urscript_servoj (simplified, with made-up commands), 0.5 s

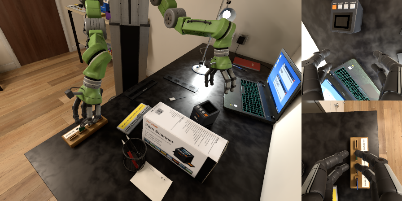R joints -7 20 9 68 131 96 -65, 638 -212 831, 32 -29 -90, -72 -70 -3, 13, tips 18 -14 146, 18 14 147, -18 14 147, -18 -15 147. L joints 24 -20 69 53 30 -98 24, 523 399 894, 31 15 -94, -90 -28 -34, 100, tips 18 58 146, 18 -58 147, -18 -58 147, -18 58 147. Torso joints 759. Base. Camera 1058 -51 1303, -73 17 -66, 15 99 8
right: servoj([-0.1232, 0.3516, 0.1534, 1.1899, 2.2932, 1.6764, -1.1424])
right: rq_move(229)
right: set_thumb([0.018, -0.014, 0.146])
right: set_index([0.018, 0.014, 0.147])
right: set_middle([-0.018, 0.014, 0.147])
right: set_ring([-0.018, -0.015, 0.147])
left: servoj([0.4270, -0.3547, 1.2129, 0.9181, 0.5186, -1.7128, 0.4118])
left: rq_move(53)
left: set_thumb([0.018, 0.058, 0.146])
left: set_index([0.018, -0.058, 0.147])
left: set_middle([-0.018, -0.058, 0.147])
left: set_ring([-0.018, 0.058, 0.147])
set_torso([0.759])
set_base([0.000, 0.000, 0.0000])

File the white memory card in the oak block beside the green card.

right: servoj([-0.3715, 0.2626, 0.2020, 1.2870, 2.2266, 1.7749, -1.0094])
right: set_thumb([0.018, -0.015, 0.146])
right: set_index([0.018, 0.014, 0.146])
right: set_ring([-0.018, -0.014, 0.147])
left: servoj([0.4267, -0.3533, 1.2121, 0.9171, 0.5184, -1.7124, 0.4119])
left: set_middle([-0.018, -0.059, 0.146])
left: set_ring([-0.018, 0.059, 0.147])
set_base([0.000, 0.000, -0.0001])
